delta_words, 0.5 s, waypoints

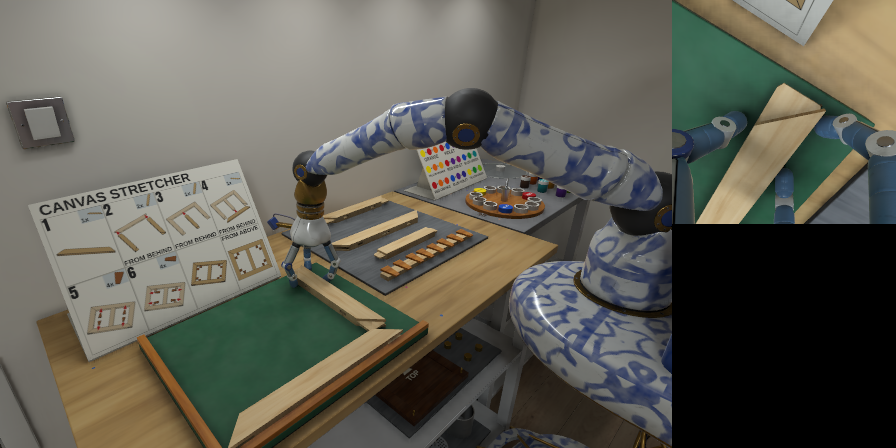R -70 494 798, -5 100 -3, 75 5 66, 64, tips 0 -45 147, 33 19 146, -31 19 145. Base. Camera 1325, -1 42 91, 100 2 0

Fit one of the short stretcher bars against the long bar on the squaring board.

R right 17 near 22 cw 2 open 18t500503500i510505501m486507501 B500500500
